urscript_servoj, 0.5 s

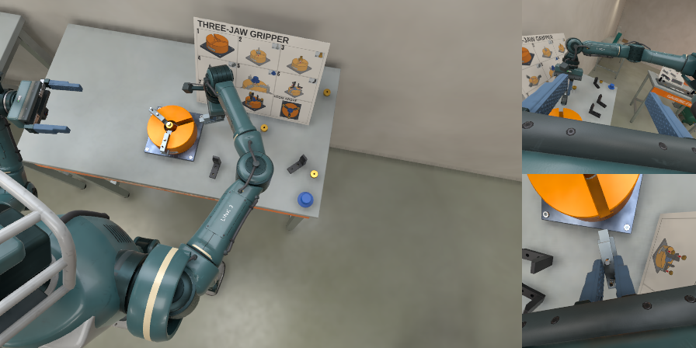R joints 77 20 -86 56 -86 81 -80, 570 -113 100, -11 22 -97, 91 40 -1, 16. L joints 19 25 14 121 -72 85 -30, 393 160 362, 18 -98 -7, -98 -18 11, 110. Torso joints 491. Base. Camera 150 -385 1079, 25 7 -97, 23 -97 -1
servoj([1.3434, 0.3558, -1.4937, 0.9835, -1.5009, 1.4098, -1.3909]) # right
rq_move(219) # right
servoj([0.3332, 0.4339, 0.2418, 2.1085, -1.2637, 1.4905, -0.5220]) # left
rq_move(0) # left
set_torso([0.491])
set_base([0.000, 0.000, 0.0000])

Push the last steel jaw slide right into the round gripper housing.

servoj([1.3508, 0.2420, -1.5041, 0.8401, -1.5056, 1.4393, -1.5518]) # right
rq_move(255) # right
servoj([0.3317, 0.4338, 0.2433, 2.1099, -1.2626, 1.4907, -0.5223]) # left
set_base([0.000, 0.000, -0.0001])
